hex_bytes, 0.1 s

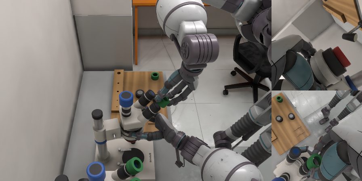R 101 676 645, -63 76 -13, 66 62 42, 35, tips 21 29 153, 34 84 155, 9 84 154. L -9 827 654, -99 -10 3, -3 0 -100, 81, tips 21 -7 153, 34 -109 155, 9 -109 155. Base. Camera 1893, 0 70 71, 100 0 0

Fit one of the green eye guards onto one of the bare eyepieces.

8077F8808800800800D50800800800800800800800800800800800800800800800706800800800800800800800800800800800800
